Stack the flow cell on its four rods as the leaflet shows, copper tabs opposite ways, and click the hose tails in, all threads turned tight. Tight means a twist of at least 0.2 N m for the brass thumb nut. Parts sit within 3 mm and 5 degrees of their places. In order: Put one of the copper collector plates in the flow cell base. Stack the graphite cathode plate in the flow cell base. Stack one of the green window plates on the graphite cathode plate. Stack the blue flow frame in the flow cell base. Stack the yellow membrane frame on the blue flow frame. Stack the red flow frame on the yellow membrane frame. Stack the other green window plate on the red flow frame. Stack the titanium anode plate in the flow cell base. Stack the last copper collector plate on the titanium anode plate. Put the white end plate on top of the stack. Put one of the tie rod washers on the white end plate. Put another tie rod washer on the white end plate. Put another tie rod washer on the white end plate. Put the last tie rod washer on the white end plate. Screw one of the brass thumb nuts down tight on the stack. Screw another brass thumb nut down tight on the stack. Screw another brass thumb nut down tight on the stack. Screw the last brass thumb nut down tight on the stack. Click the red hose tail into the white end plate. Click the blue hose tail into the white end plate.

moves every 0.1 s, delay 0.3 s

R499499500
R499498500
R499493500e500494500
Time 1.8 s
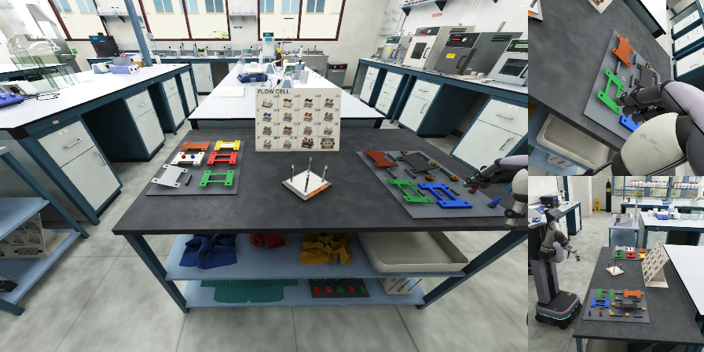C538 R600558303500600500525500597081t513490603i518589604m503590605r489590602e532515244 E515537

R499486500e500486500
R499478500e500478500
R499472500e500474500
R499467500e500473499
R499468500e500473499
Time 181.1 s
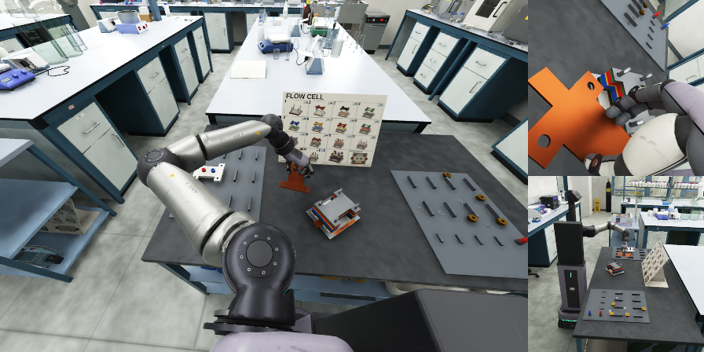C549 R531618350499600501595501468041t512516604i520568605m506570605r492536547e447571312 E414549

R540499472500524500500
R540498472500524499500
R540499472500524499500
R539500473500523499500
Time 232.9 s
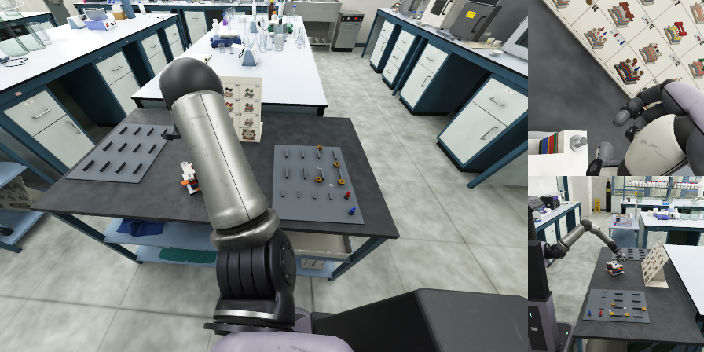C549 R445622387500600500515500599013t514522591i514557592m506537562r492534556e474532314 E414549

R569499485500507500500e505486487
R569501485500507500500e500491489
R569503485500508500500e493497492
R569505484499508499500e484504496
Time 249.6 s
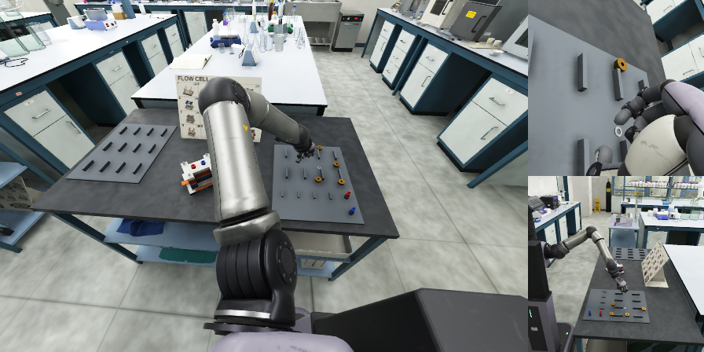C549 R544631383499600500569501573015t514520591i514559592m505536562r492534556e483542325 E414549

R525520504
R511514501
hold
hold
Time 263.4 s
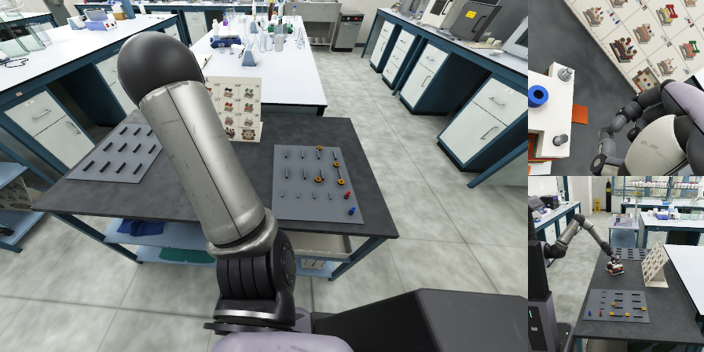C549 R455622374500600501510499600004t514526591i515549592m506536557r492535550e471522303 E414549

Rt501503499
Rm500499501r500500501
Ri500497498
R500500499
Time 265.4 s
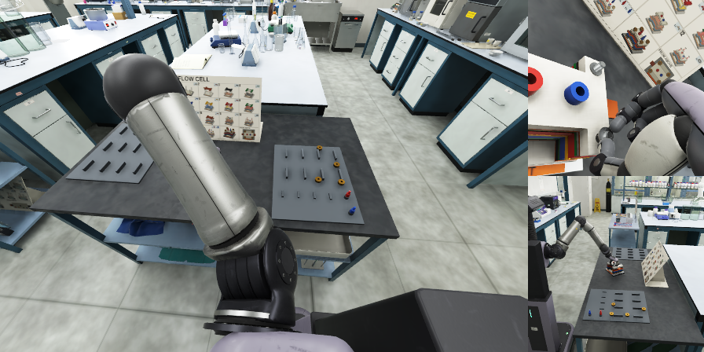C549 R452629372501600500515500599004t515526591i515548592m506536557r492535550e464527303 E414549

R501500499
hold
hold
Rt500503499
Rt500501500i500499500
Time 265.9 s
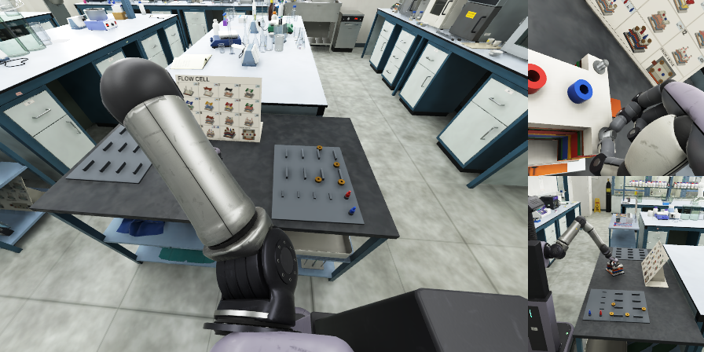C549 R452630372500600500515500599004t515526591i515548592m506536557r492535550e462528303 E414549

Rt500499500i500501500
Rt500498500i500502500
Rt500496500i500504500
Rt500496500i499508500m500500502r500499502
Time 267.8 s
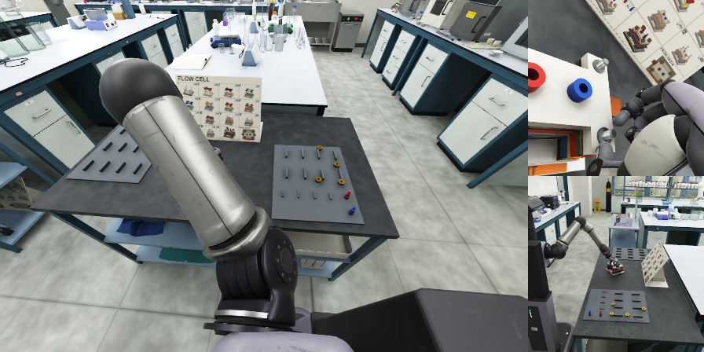C549 R452631372501600500515500599012t515522591i514557592m506536562r492534555e462529303 E414549

R501475499
R502477498
R501484499
hold
hold
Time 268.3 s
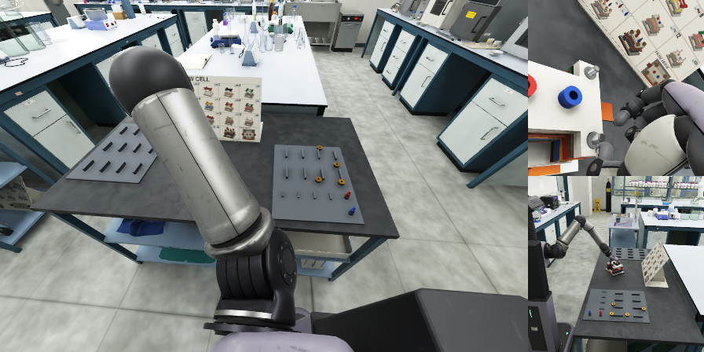C549 R452626372500600500515500599012t515522591i514557592m506536562r492534555e468525303 E414549

hold
hold
Ri500501501m500500501
Rt500495506i500507508m499501510
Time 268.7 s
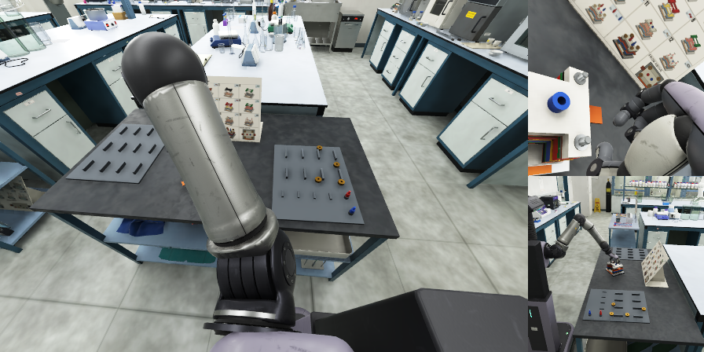C549 R452622372501600500515500599012t515522591i514557592m506536562r492534555e472522303 E414549

Rt500483513i501520513m498512530
Rt500474513i504527511m499532540
Rt500472507i505524505m500549533
Rt498482501i505513500m501540516
Rt498491498i503505499m501525502
Rm501512499
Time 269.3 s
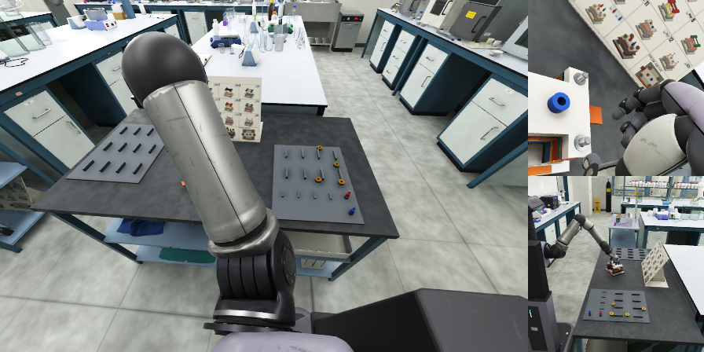C549 R452622372500600500515500599040t515508603i515575605m504545590r492534555e472522303 E414549

hold
hold
R516498499500502500500t500503501i500499500m500498500
R532497498500505500500t500515501i500490501m500489500e502495494
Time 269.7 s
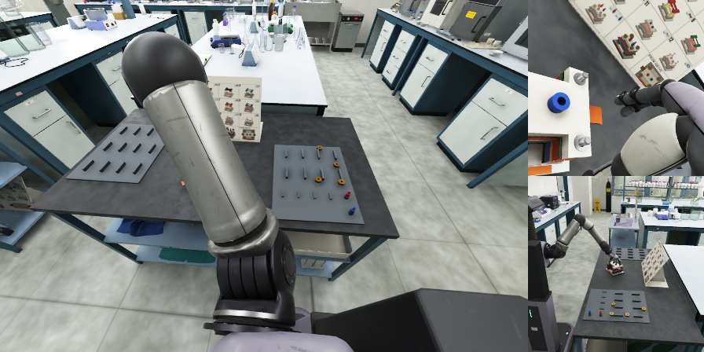C549 R452622372501600500515500599081t513490603i520589604m505586605r492534555e472522303 E414549

R550497498500508500500t500517501i500487501m500488500
R560497497500511500500i500487500m500488500
R566499497500512500500t500512500i500489500m500488500
R568502496500513500500t500507500i500488500m500488500
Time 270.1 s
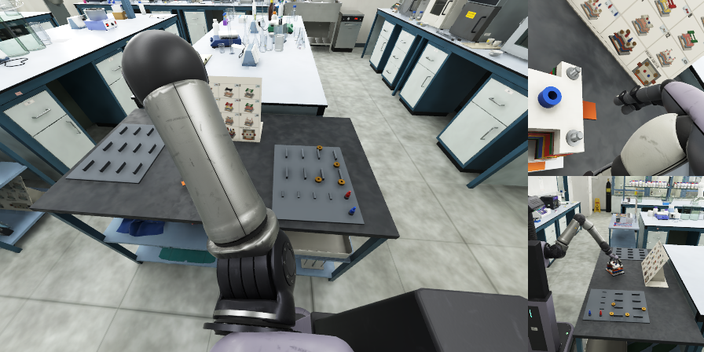C549 R456622372500600500517500599081t513493604i520586605m505587605r492534555e473522303 E414549

R569505495500513500500t500508500i500490500m500488500e461521496
R568505494500512500500t500506500i500499500m500500499e456530501
R568504494500512500500t500502500i500497500m500498500e467531510
R567504495501512500500t500501500m500499500e487526520
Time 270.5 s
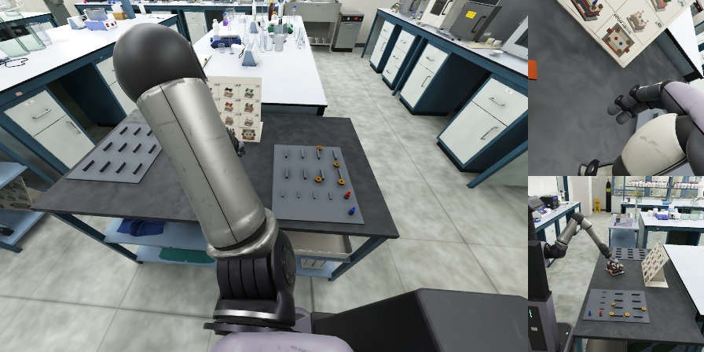C549 R477622371500600500529500596048t513510604i520570605m505571605r492534555e472520301 E414549

R569504495501512499500t500504500i500495500m500495500r500500498
R569505494501512499500t499500500i500499500m500500501r500500501
R568505491500512499500t500505500i500497500m500498500r500500499
R567505489500512500500t500499500i500501500r500500501
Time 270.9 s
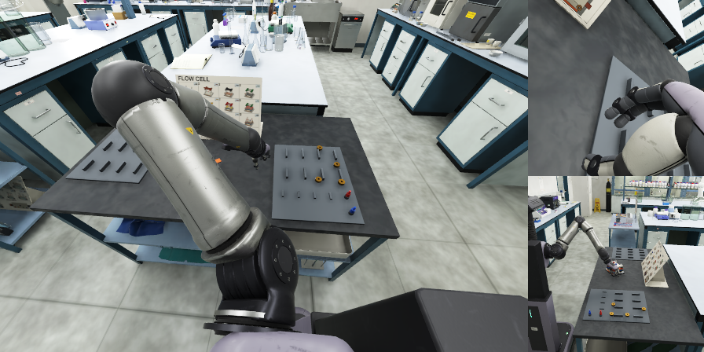C549 R500624370499600499542501591039t513514604i520565605m505567605r492534555e461530303 E414549

R567505488500512500500
R567505487500512500500i500501500e530518530
R567505487501512499500e533518529
R567506487501512499500
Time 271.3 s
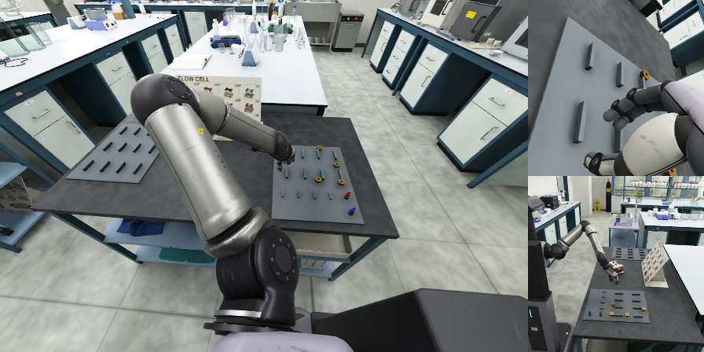C549 R523626367500600500555500584033t513517604i520562605m505564605r492534555e464536312 E414549

R565506487500512499500
R562505487500512500500
R553504488500510500500
R541503490500507499500
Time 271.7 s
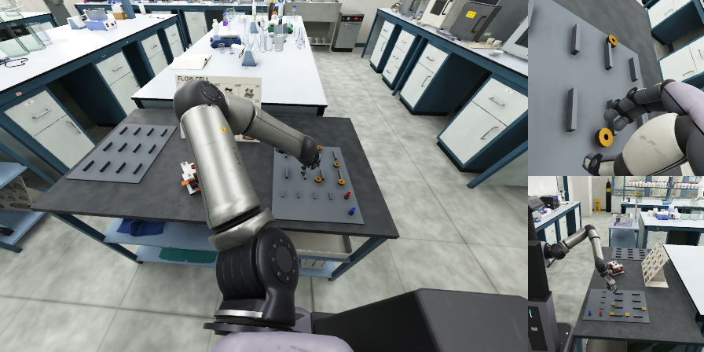C549 R545628364500600500566500575035t513516604i520563605m505563605r492534555e474542322 E414549

R525501493500504499500
hold
hold
hold
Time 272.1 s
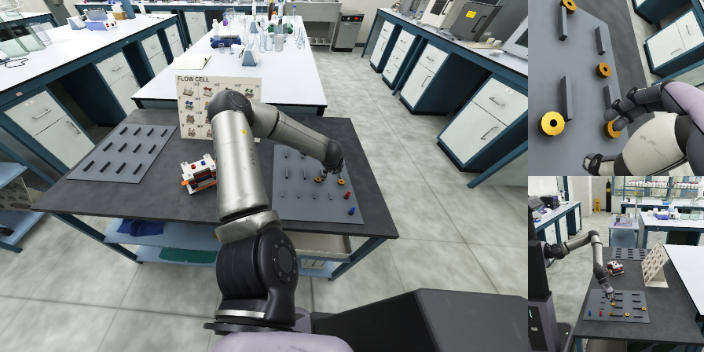C549 R564630360499600500574501567035t513516604i520563605m505563605r492534555e485550329 E414549

hold
hold
hold
R498499500
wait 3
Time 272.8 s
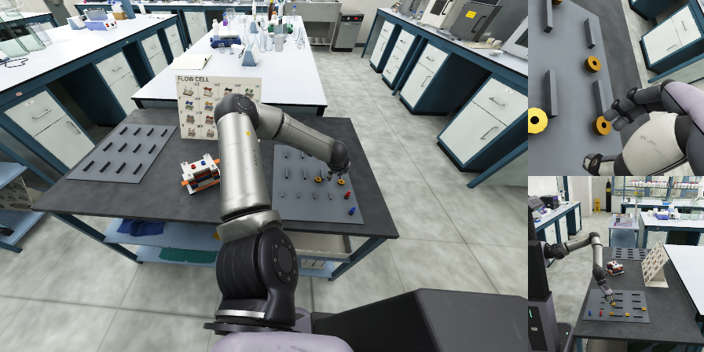C549 R567630359500600500575500566035t513516604i520563605m505563605r492534555e487551330 E414549

B500499500
B498491500
B496477499
B493462498
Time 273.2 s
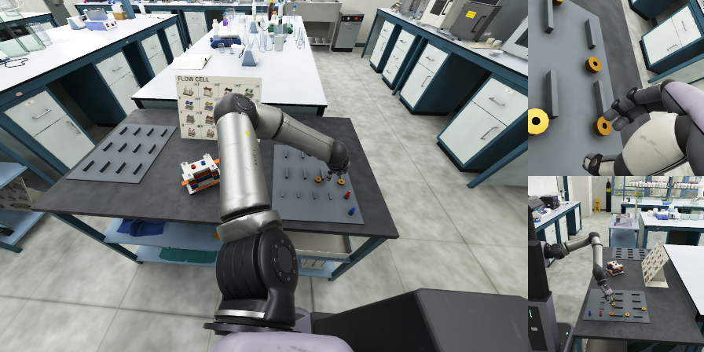C549 R567630359500600500575500566035t513516604i520563605m505563605r492534555e486551330 E414549

B491452498
B490447498
B491448498
B492455498
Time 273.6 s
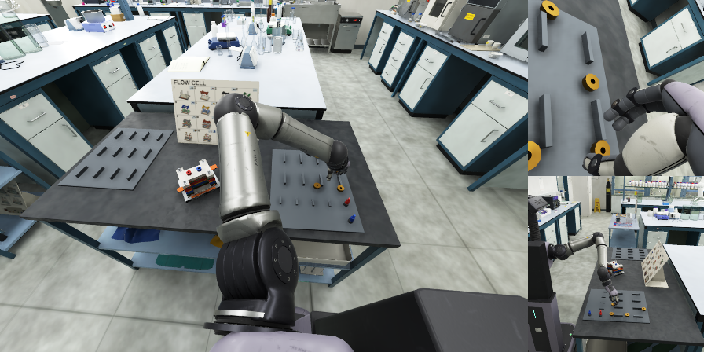C549 R567630360500600500575500566035t513516604i520563605m505563605r492534555e486551328 E414549

B494467499
B496482500
hold
hold
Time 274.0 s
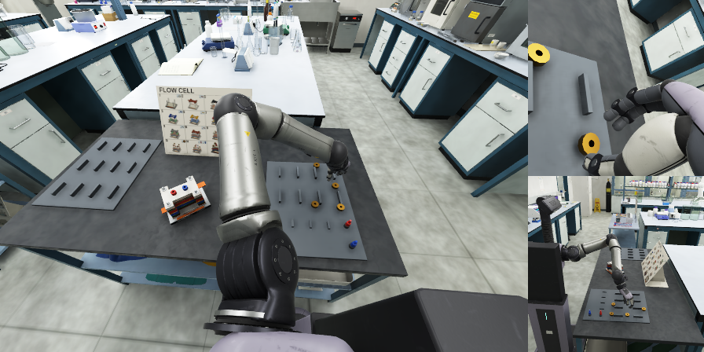C550 R566630359500600499575500566035t513516604i520563605m505563605r492534555e486551327 E414549

hold
hold
hold
hold
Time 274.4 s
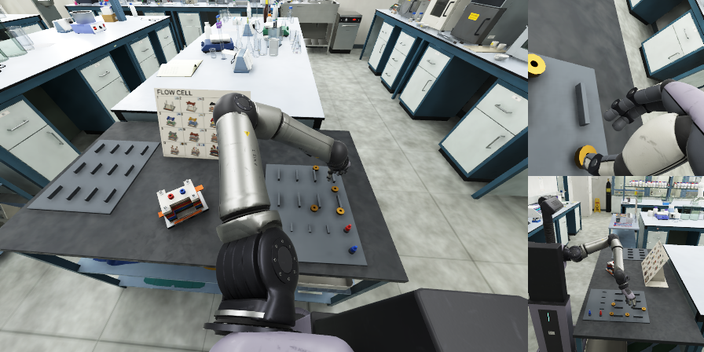C549 R567629359500600500575500566035t513516604i520563605m505563605r492534555e486551330 E414549

R499499498
hold
hold
R499500501500501500500
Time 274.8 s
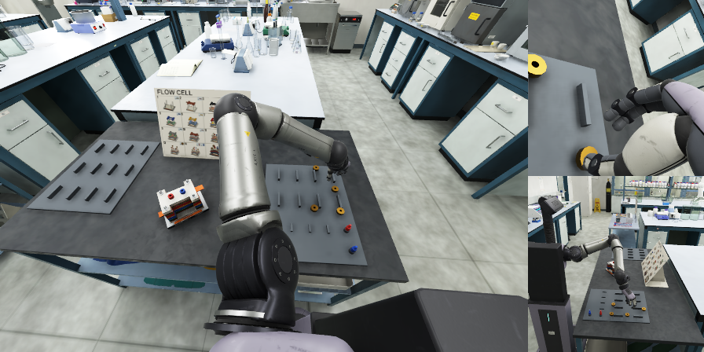C549 R567630359500600500575500566035t513516604i520563605m505563605r492534555e486551330 E414549

R495501511500508500500
R491504523500515500500
R488504534500520500500
R486504539501522500500
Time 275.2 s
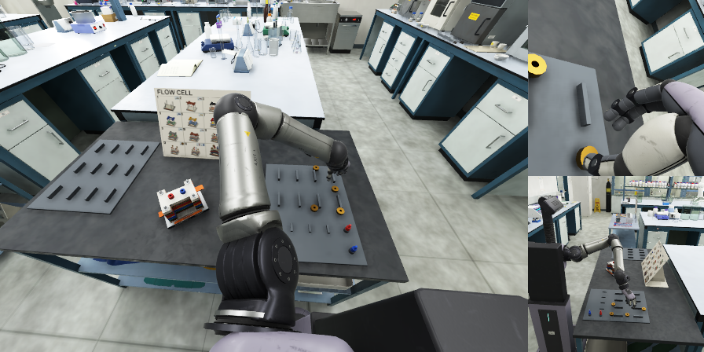C549 R567630360500600500576500565035t513516604i520563605m505563605r492534555e486551330 E414549

R486504541502523499500
R487505540501524499500
R488505537501523499500
R491505531500521499500
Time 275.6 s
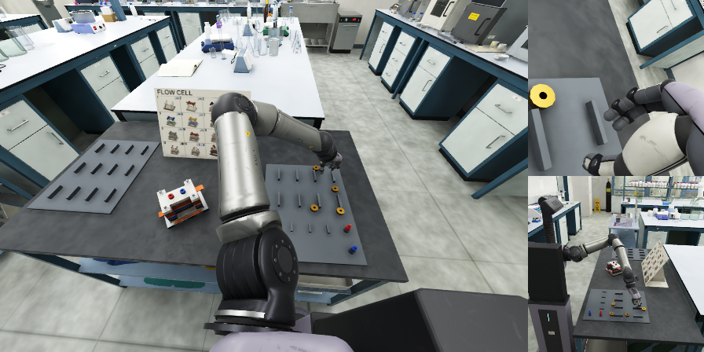C549 R562632371499600499588502547035t513516604i520563605m505563605r492534555e485550329 E414549

R494503519501515499500
R497501509
hold
hold
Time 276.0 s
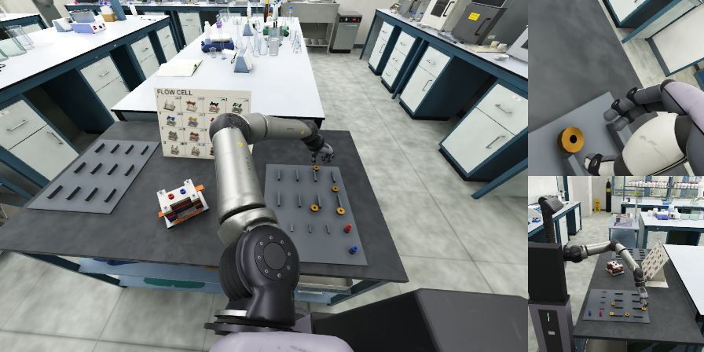C549 R559634383500600499597500524035t513516604i520563605m505563605r492534555e481563332 E414549

hold
R500499499500500500500
R499503499
R499512499
R499519499
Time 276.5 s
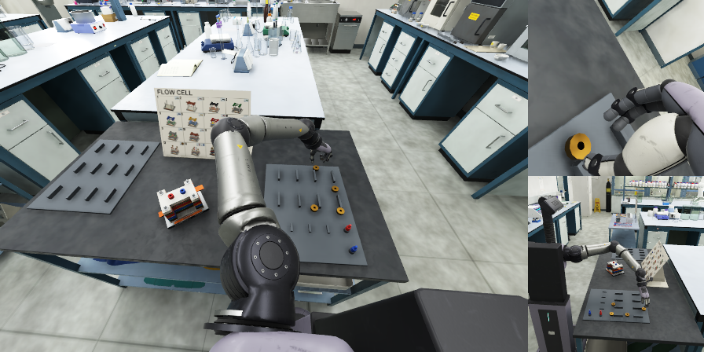C549 R558634384500600500598500519035t513516604i520563605m505563605r492534555e481566332 E414549

R499522499
R499520499
R500518499
R500514499
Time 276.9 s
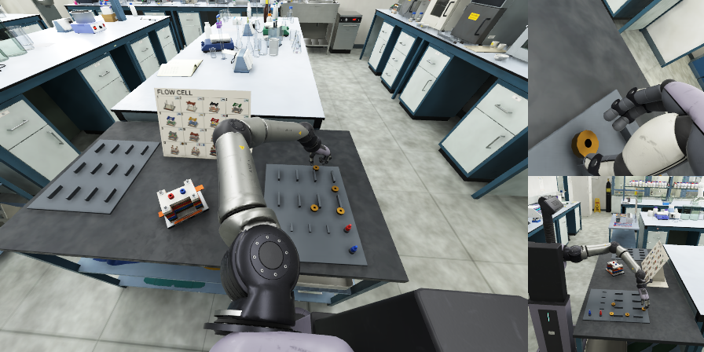C549 R558639384500600500598500519035t513516604i520563605m505563605r492534555e482567333 E414549

hold
hold
hold
hold
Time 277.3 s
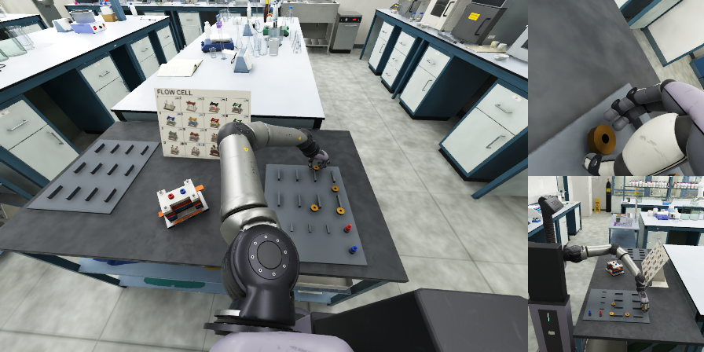C549 R558645384500600500598500519035t513516604i520563605m505563605r492534555e484569333 E414549

Rt500505500i500495500m500495500
hold
Rt500505500i500495500
Rt500504500i500494500m500495500
Rt500504500i500494500m500495500
Rt500504500i500494500
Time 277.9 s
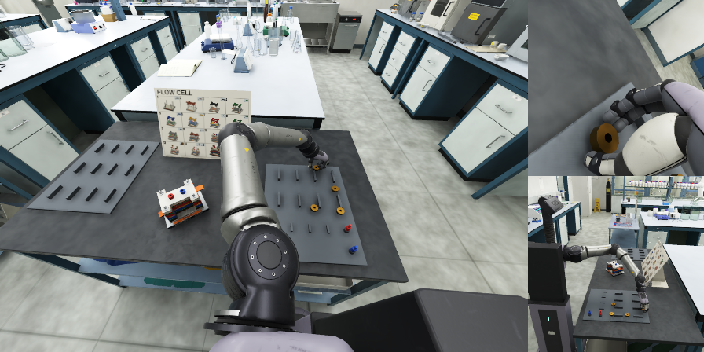C549 R558645384500600500598500519029t513518604i520560606m505560605r492534555e484570333 E414549

Rt499500500i500498500m500499500
Rt500506499i500497499m500498499
Rt501512497i499495498m500496498r500500498
Rt502516495i499493497m500494497
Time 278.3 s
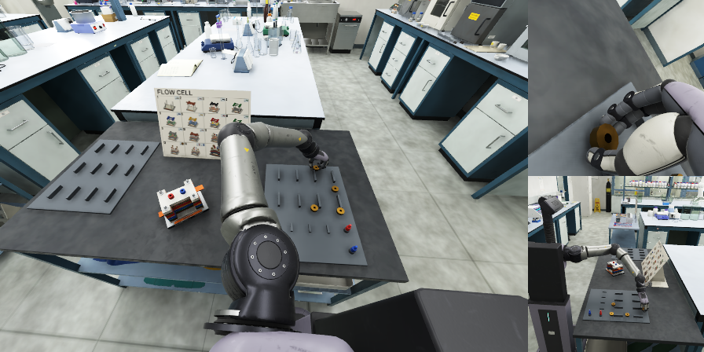C549 R558645384500600500598500519022t513521605i520555606m505556605r492534555e484570333 E414549

Ri499494498r500500497
Ri499492498m500493498
Rt501514496r500500498
Rr500500498
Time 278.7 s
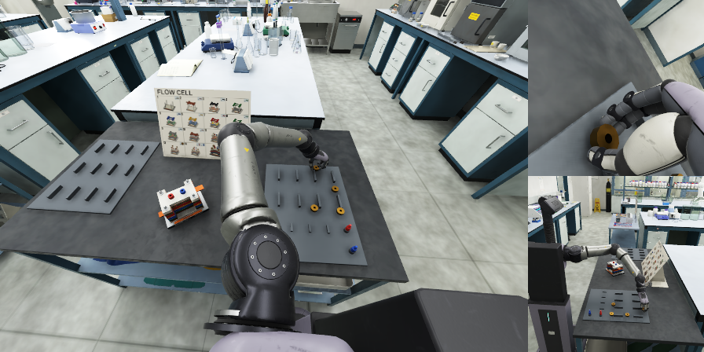C549 R558645384500600500598500519019t513523604i520554605m505555605r492534554e484570333 E414549

Rm499492497r500500498
hold
R499498499r500500498
R497490498
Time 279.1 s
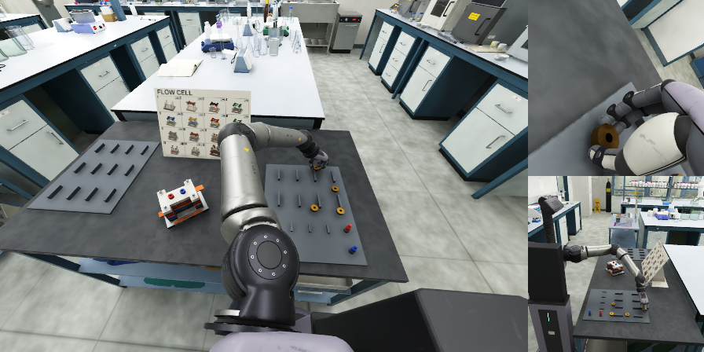C549 R558645384500600500598500519019t513523604i521554605m506555605r492534552e484570333 E414549

R493481498500499500500
R481478497500493500500t502514496r500501498
R467480496500486500500
R455483495500480500500
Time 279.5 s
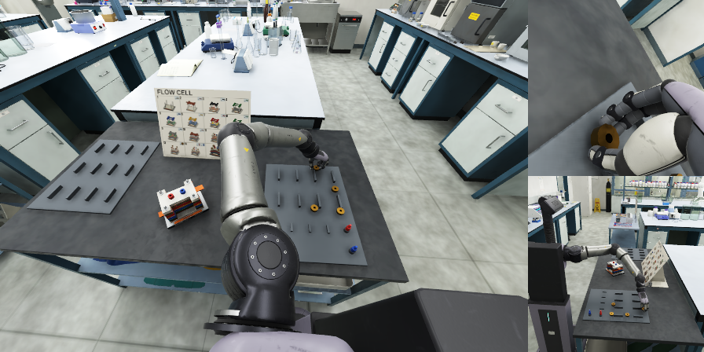C549 R558645384500600500598500519019t513523604i520553605m505555605r492534549e484569333 E414549

R449485494500477500500
R446486493500477500500r500501499
R445487492500476500500
R445487491500476500500
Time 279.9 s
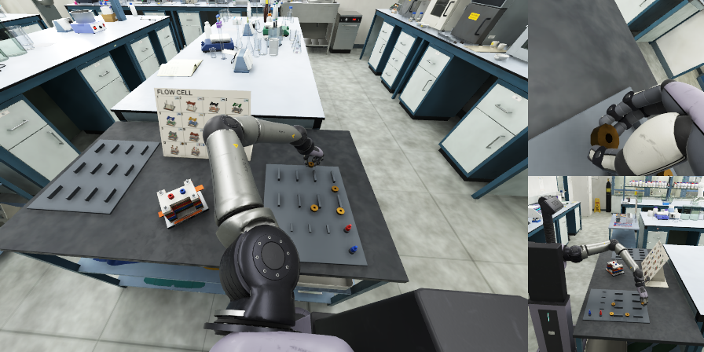C549 R549638384500600500595500532019t513523604i520553605m505555605r492535548e476562330 E414549

R444487490500476500500
R444487489500477500500
R444487489499477500500
R444487488499476500500
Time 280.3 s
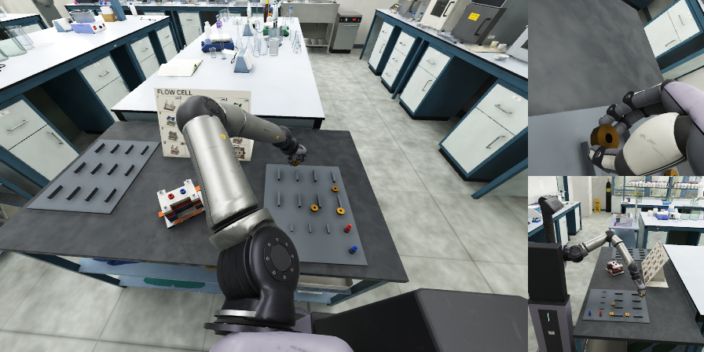C549 R531634381500600500582500557019t513523604i520553605m505555605r492536547e470547323 E414549

R444487488500476500500
R444487487500476501500
R444487486500476501500
R444488485500476501500
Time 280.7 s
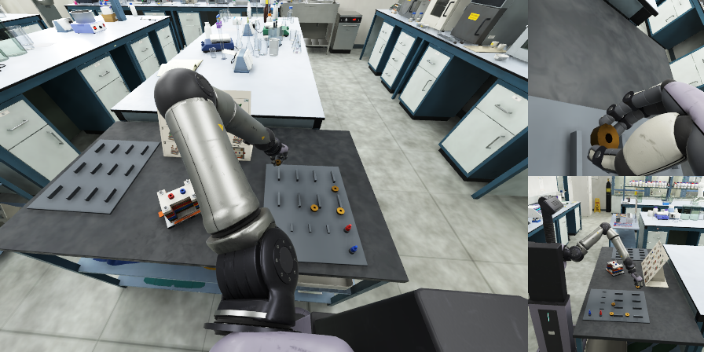C549 R513630378500600500564500577019t513523604i520553605m505555605r492536547e470534314 E414549

R445488484500476500500
R445488483500477500500
R445487483500477500500
R444487483500476500500
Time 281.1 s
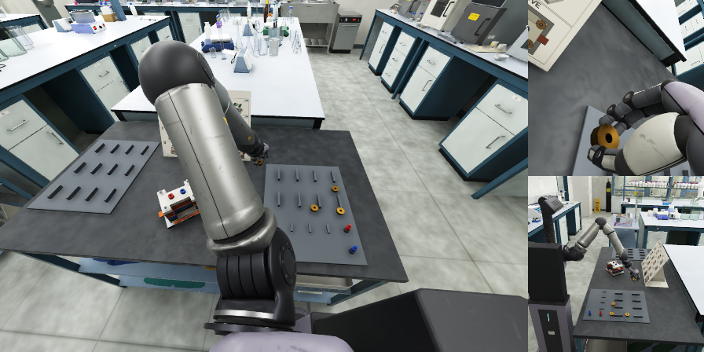C549 R494626374500600500540500591019t513523604i520553605m505555605r492536547e473524307 E414549

R445487482500476500500
R445487481500476501500
R446488480499476501500
R447490479499476500500
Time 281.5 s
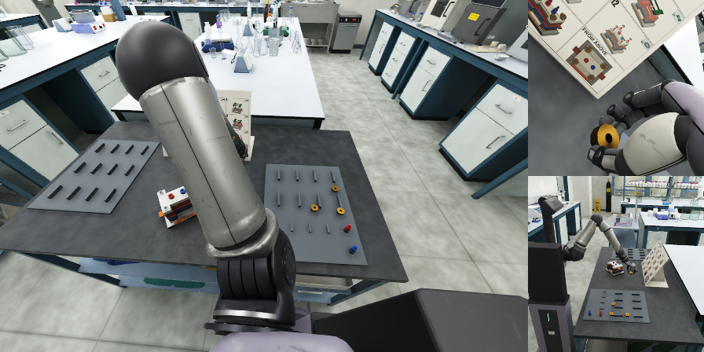C549 R476622368500600500514500599019t513523604i520553605m505555605r492536547e474519300 E414549

R447492478500476500500
R448495477500477500500
R448496476500477501500
R449498475500476501500
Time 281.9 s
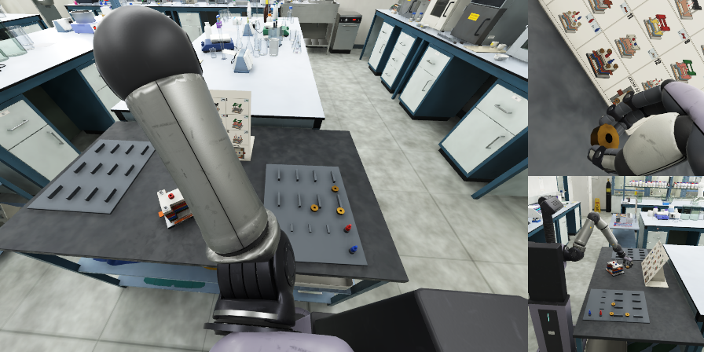C549 R457619362500600500486500599019t513523604i520553605m505555605r492536547e474516295 E414549

R450499475500476501500
R451499474500476501500
R451499474500476500500
R451499474500476500500
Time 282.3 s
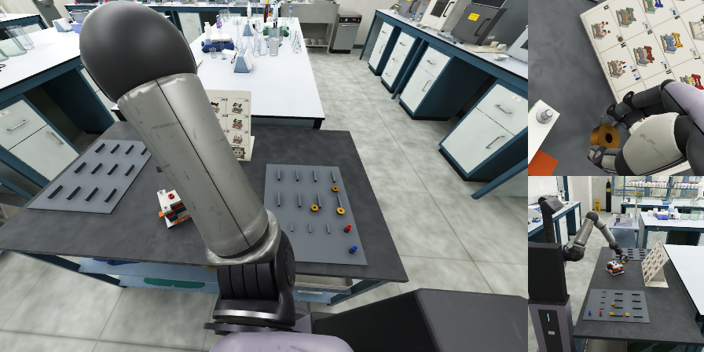C549 R440618355500600500460500592019t513523604i520553605m505555605r492536547e473516293 E414549

R453500474500477500500
R460505477500481501500
R470509482500485501500
R482509489500490501500
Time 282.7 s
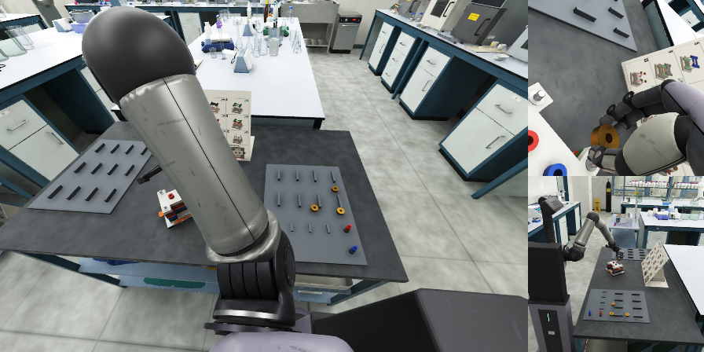C549 R423618346501600500436500577019t513523604i520553605m505555605r492536547e472517294 E414549

hold
hold
hold
hold
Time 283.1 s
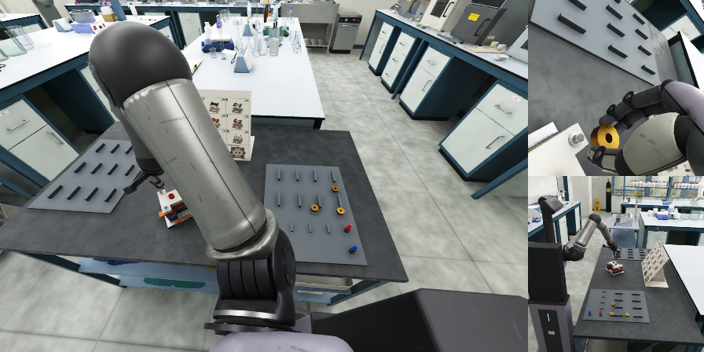C549 R412620340500600500423500563019t513523604i520553605m505555605r492536547e470520297 E414549

hold
hold
R501499499
Rt501514496i498491497m501493497
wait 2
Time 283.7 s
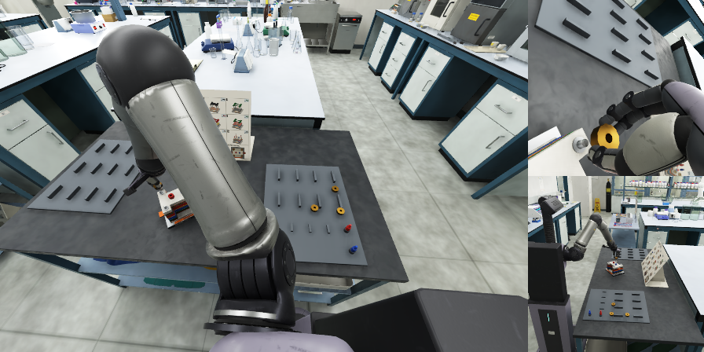C549 R411621340500600500421499562019t513523604i520553605m505555605r492536547e470520298 E414549

R500500497
R500501496
R499502494
R499503495
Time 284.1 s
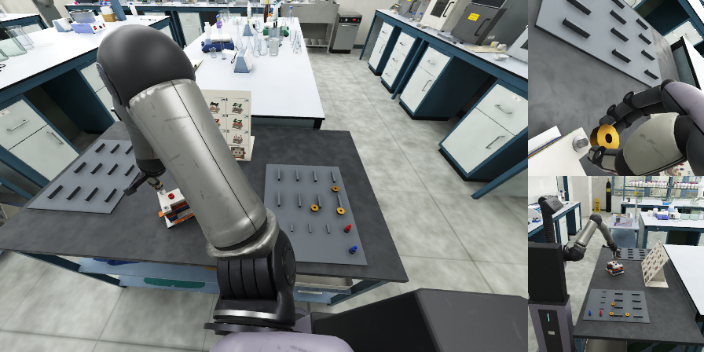C549 R411621340500600500422499562019t513523604i520553605m506555605r492536547e470520299 E414549

R500504497
R500505499
R501505499
R500504499
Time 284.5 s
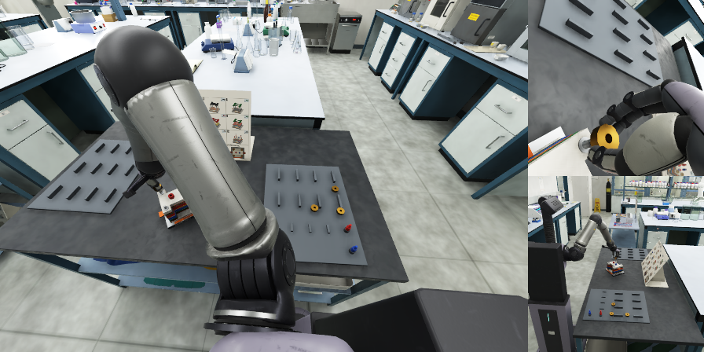C549 R411622338500600500422499562019t513523604i520553605m506555605r492536547e470520298 E414549

R500503499
R500502499
R500502499
R501502499
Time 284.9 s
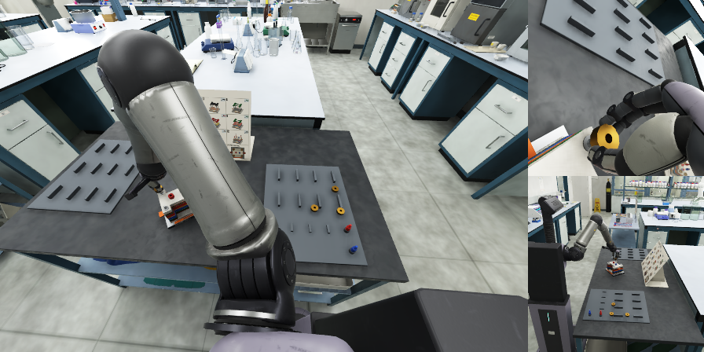C549 R411623338500600500421500562019t513523604i520553605m506555605r492536547e469521299 E414549

R501503499
R501503499
R500503499
hold
